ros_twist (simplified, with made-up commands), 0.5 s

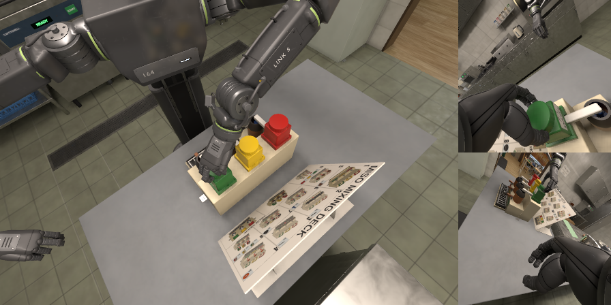R 448 -450 201, 0 0 -100, 34 94 0, 22, tips 13 22 104, 20 57 105, 6 56 105, -9 34 55, -18 33 50. L 459 9 243, 0 2 -100, -50 87 1, 46, tips 11 -11 104, 20 -69 105, 5 -69 105, -8 -33 50, -18 -33 46. Base. Camera 705 -5 750, -47 10 -88, 39 91 -10

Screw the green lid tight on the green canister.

right_twist: {linear: {x: 0.000, y: 0.000, z: 0.000}, angular: {x: 0.00, y: 0.00, z: 0.00}}
right_gripper: {position: 0.022}
right_thumb: {thumb_x: 0.000, thumb_y: 0.000, thumb_z: 0.000}
right_index: {index_x: 0.000, index_y: 0.000, index_z: 0.000}
right_middle: {middle_x: 0.000, middle_y: 0.000, middle_z: 0.000}
right_ring: {ring_x: 0.000, ring_y: 0.000, ring_z: 0.000}
right_little: {little_x: 0.000, little_y: 0.000, little_z: 0.000}
left_twist: {linear: {x: -0.001, y: 0.001, z: -0.001}, angular: {x: 0.00, y: 0.00, z: -1.81}}
left_gripper: {position: 0.031}
left_thumb: {thumb_x: 0.000, thumb_y: 0.000, thumb_z: 0.000}
left_index: {index_x: 0.000, index_y: 0.000, index_z: 0.000}
left_middle: {middle_x: 0.000, middle_y: 0.000, middle_z: 0.000}
left_ring: {ring_x: 0.000, ring_y: 0.000, ring_z: -0.003}
left_little: {little_x: -0.001, little_y: -0.002, little_z: -0.002}
cmd_vel: {linear: {x: 0.000, y: 0.000}, angular: {z: 0.000}}
